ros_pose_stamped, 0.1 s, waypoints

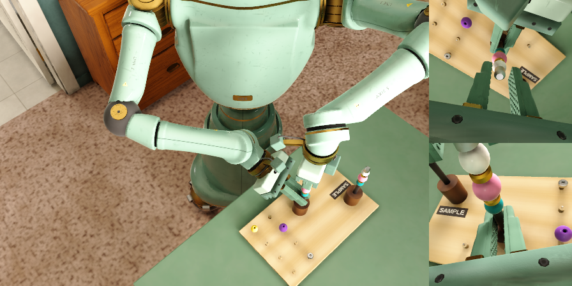R 500 156 75, 37 77 -52, 90 -44 0, 10. L 500 158 177, -1 0 -100, -92 39 1, 22. Camera 945 10 1020, -53 -7 -84, -6 100 -5
right_pose: {position: {x: 0.4998, y: 0.1561, z: 0.0750}, orientation: {x: -0.741, y: -0.461, z: -0.414, w: 0.260}}
right_gripper: {position: 0.0096}
left_pose: {position: {x: 0.5001, y: 0.1578, z: 0.1765}, orientation: {x: 0.554, y: -0.833, z: -0.002, w: 0.005}}
left_gripper: {position: 0.0220}

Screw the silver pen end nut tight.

right_pose: {position: {x: 0.5003, y: 0.1559, z: 0.0753}, orientation: {x: -0.741, y: -0.463, z: -0.414, w: 0.255}}
right_gripper: {position: 0.0000}
left_pose: {position: {x: 0.5007, y: 0.1577, z: 0.1762}, orientation: {x: 0.552, y: -0.834, z: -0.002, w: 0.005}}
left_gripper: {position: 0.0000}
